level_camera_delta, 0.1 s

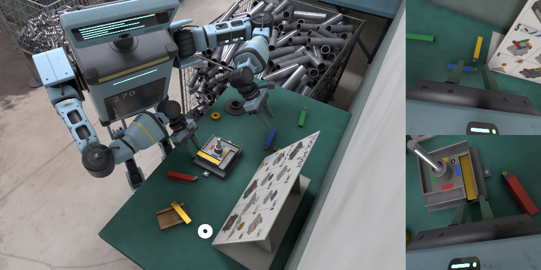R -39 953 719, 46 83 -31, -56 0 -83, 28. L 249 853 795, 56 76 -32, -48 -1 -88, 42. Base. Camera 1003, -1 76 64, 100 1 0

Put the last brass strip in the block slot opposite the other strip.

R500495500 L496501497501500501491 B500500500
